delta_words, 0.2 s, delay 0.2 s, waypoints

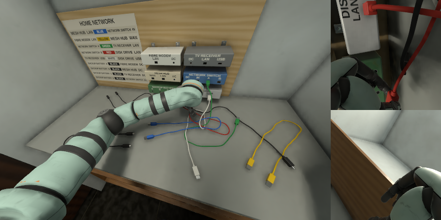R 304 -112 219, -11 -10 99, -47 -87 -14, 16, tips 13 20 105, 12 60 105, 5 36 62. L -5 357 434, -66 69 30, -41 -1 -91, 4, tips 13 -28 104, 13 -52 104, 5 -37 53. Base. Head 17 27. Camera 415, -6 70 71, 100 9 0

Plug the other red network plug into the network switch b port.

R right 0 tipaway 0 open 1t500499500i500500500m500500500 L right 12 up 46 near 10 cw 12 close 4t500497499i500504499m500500502 B500500500 E499500
